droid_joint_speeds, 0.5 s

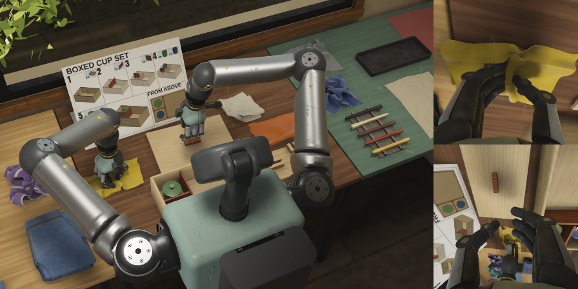R joints 120 28 -109 108 -71 14 -9, 537 -91 175, 18 9 -98, -98 1 -18, 20, tips 0 -20 145, 23 18 147, 0 18 147, -23 18 146. L joints 106 28 -122 96 -65 11 -107, 553 173 19, 1 2 -100, 11 -99 -2, 11, tips 0 21 145, 23 -9 146, 0 -8 147, -23 -7 147. Torso joints 613. Base. Camera -522 378 1554, 55 -30 -78, -42 -91 5

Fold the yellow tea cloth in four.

[0.00, 0.00, 0.00, 0.00, 0.00, 0.00, 0.00, 0.84, 0.000, 0.000, 0.000, 0.000, 0.000, 0.000, 0.000, 0.000, 0.000, 0.000, 0.000, 0.000, 0.00, 0.00, 0.00, 0.00, 0.00, 0.00, 0.00, 0.91, 0.000, 0.009, 0.001, 0.000, 0.013, 0.000, 0.000, -0.009, 0.000, 0.000, 0.010, 0.001, 0.000, 0.000, 0.000, 0.000]
